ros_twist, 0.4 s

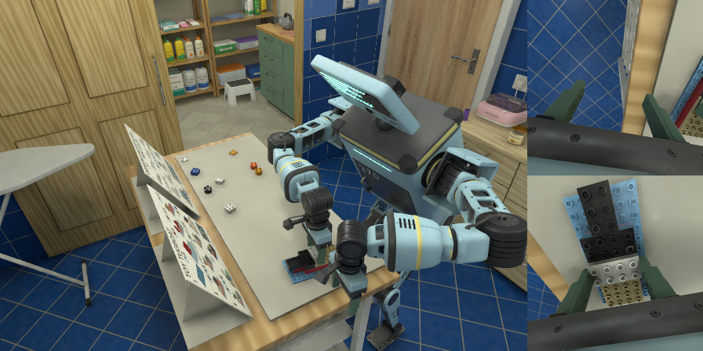R 481 95 908, -2 1 -100, -24 -97 0, 62. L 541 282 945, 1 0 -100, -24 -97 0, 79. Base. Camera 1001 691 1764, -41 -70 -58, -84 53 -5

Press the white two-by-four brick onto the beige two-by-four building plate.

right_twist: {linear: {x: -0.005, y: -0.006, z: -0.047}, angular: {x: 0.00, y: 0.00, z: 0.00}}
right_gripper: {position: 0.053}
left_twist: {linear: {x: 0.000, y: 0.000, z: 0.000}, angular: {x: 0.00, y: 0.00, z: 0.00}}
left_gripper: {position: 0.079}
cmd_vel: {linear: {x: 0.000, y: 0.000}, angular: {z: 0.000}}
